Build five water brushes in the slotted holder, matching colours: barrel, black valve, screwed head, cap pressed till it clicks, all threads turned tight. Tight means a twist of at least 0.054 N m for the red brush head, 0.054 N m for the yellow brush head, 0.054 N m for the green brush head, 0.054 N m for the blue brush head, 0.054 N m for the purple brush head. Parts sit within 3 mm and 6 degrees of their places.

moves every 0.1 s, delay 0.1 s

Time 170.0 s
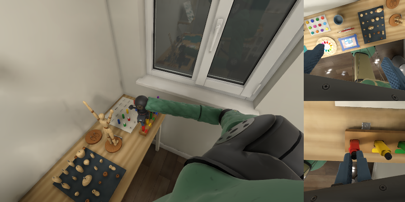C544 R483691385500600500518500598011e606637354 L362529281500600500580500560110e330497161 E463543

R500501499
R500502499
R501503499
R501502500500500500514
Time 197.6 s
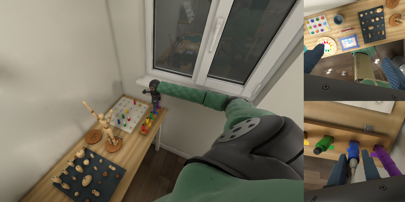C544 R504693430500600500503500600029e611623362 L362529281500600500580500560110e330497160 E463543

R500499498500541500500
R501499498500552500500
R500499499500558500500
R500500499500558500497
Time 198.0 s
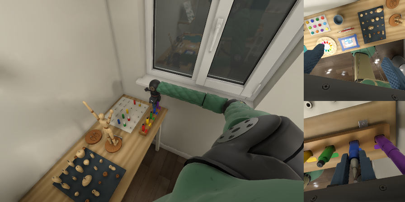C544 R504693430500600500560500580020e609629358 L362529281500600500580500560110e330497160 E463543

R500500499500558500500
R500500498500558500500
R500500499500560500500e484524489
R500500499500558500500
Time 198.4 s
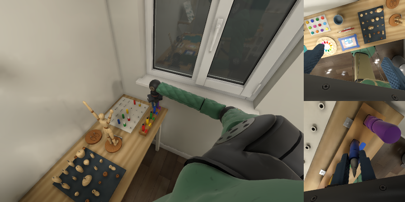C544 R504693430500600500599500511020e605638353 L362529281500600500580500560110e330497160 E463543

R500499499500559500500
R500499499500558500500
R500499499500559500500
R500499499500558500500
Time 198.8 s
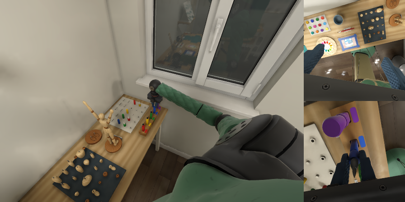C544 R504693430500600500574500433020e599649346 L362529281500600500580500560110e330497160 E463543

R500499499500558500500
R500499499500558500500
R499499499500558499500e464528481
R499499499500556499500
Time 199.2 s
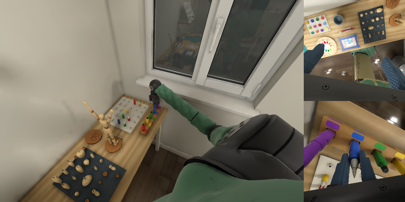C544 R505693430499600499501499400020e587661337 L362529281500600500580500560110e330497161 E463543

R500499499501547499500
R500499499501533500509
R500499499500508500500e492502501
R500498500500483500500
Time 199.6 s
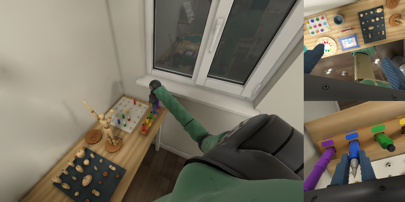C544 R505693430500600500446500416022e579668332 L362529281500600500580500560110e330497161 E463543

R501498501500461500500
R501498500500448500500e528474524
R502498500500443501500
R501498499500442501500
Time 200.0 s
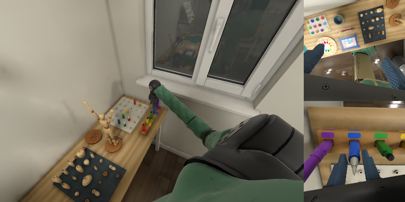C544 R504693430501600500501500400029e591658339 L362529281500600500580500560110e330497160 E463543

R501499499500442501500
R501498499500441500500
R501498499500441500500e518469524
R500498499500442501500
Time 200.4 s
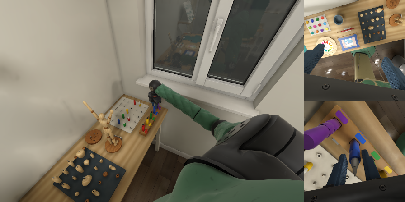C544 R504693430500600500574500433029e601646348 L362529281500600500580500560110e330497160 E463543

R501499500499442501500
R501498499499441501500
R501498499500442500500
R500498499500441500500
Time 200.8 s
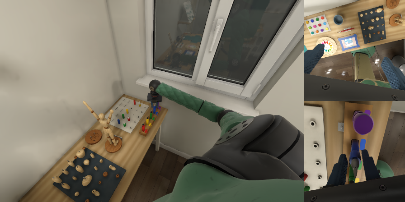C544 R504693429500600500600500509029e607635355 L362529281500600500580500560110e330497160 E463543

R500498499500441500500
R500498499500442501500
R501498499500442501500
R500498499500444500500
